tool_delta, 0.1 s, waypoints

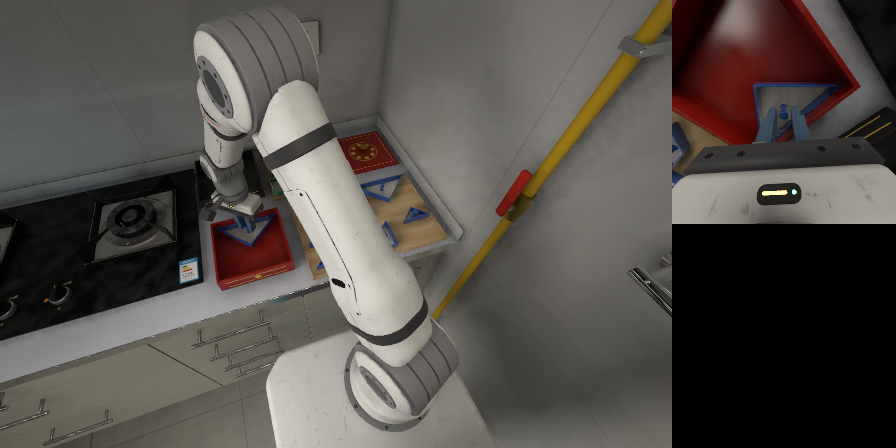R -241 651 481, 0 100 0, -93 0 36, 20. Base. Camera 687, 0 80 60, 100 0 0

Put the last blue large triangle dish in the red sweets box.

R500500490500499499500 B500500500
